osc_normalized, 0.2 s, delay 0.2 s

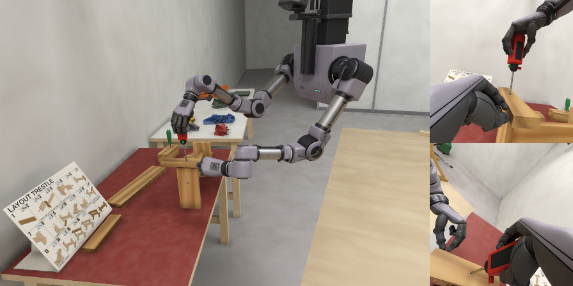R 689 -68 399, 15 -4 -99, 66 75 7, 32, tips -5 19 121, 22 62 123, 5 70 124, -13 77 121, -32 67 109. L 629 6 245, 5 -85 -52, -88 22 -43, 4, tips 15 -37 124, 21 -56 125, 5 -56 125, -11 -40 66, -27 -38 60. Base. Camera 978 1182 801, -30 -89 -34, -94 34 -6

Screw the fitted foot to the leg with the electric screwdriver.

[0.000, 0.000, -0.008, 0.000, 0.000, 0.000, 0.65, 0.000, 0.000, 0.000, 0.000, 0.000, 0.000, 0.000, 0.000, 0.000, 0.000, 0.000, 0.000, 0.000, 0.000, 0.000, 0.000, 0.000, 0.000, 0.000, 0.000, 0.000, 0.90, 0.000, 0.000, 0.000, 0.000, 0.000, 0.000, 0.000, 0.000, 0.000, 0.000, 0.000, 0.000, 0.000, 0.000, 0.000, 0.000, 0.000, 0.000]
